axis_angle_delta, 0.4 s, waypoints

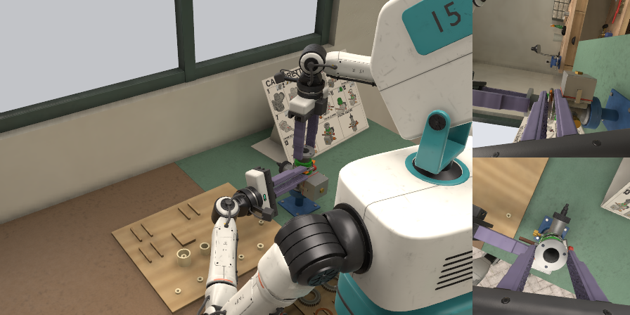R 544 -24 197, 0 0 -100, 55 -83 0, 57. L 504 1 148, 30 -95 1, -29 -10 -95, 13. Base. Camera -437 557 914, 78 -30 -55, -36 -93 1

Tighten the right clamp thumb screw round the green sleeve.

right position: 0.0 0.0 0.0; rotation: 0.63 -0.76 0.15 0.1; gripper: 4.7
left position: -0.2 0.7 0.0; rotation: -0.31 0.95 0.00 9.4; gripper: 1.2
base: 0.0 0.0 0.0
